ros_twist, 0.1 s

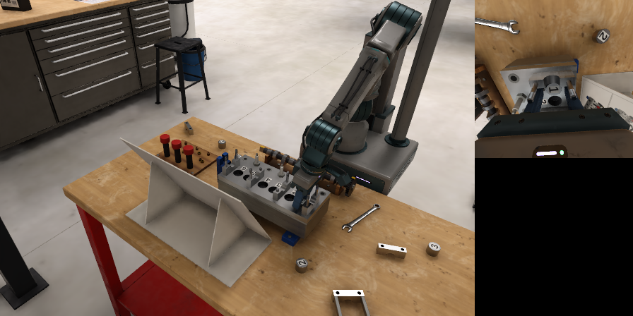R 506 71 115, 0 -16 -99, 100 3 -1, 43. Base. Camera 1190 402 783, -63 -52 -58, -64 77 0

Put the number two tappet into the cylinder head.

twist: {linear: {x: 0.021, y: 0.010, z: 0.154}, angular: {x: 0.04, y: 0.00, z: -0.13}}
gripper: {position: 0.043}
cmd_vel: {linear: {x: 0.000, y: 0.000}, angular: {z: 0.00}}
